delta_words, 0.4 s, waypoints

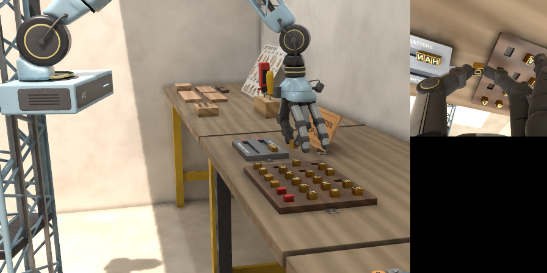R 244 337 1363, 0 100 -1, 43 0 -90, 15, tips 0 -22 176, 30 102 173, 0 17 178, -30 95 176. Camera 402, -1 23 97, 100 3 0

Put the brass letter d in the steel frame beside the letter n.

R left 30 away 83 ccw 45 tipleft 1 close 15t500506498i500498501m500490497r500500500
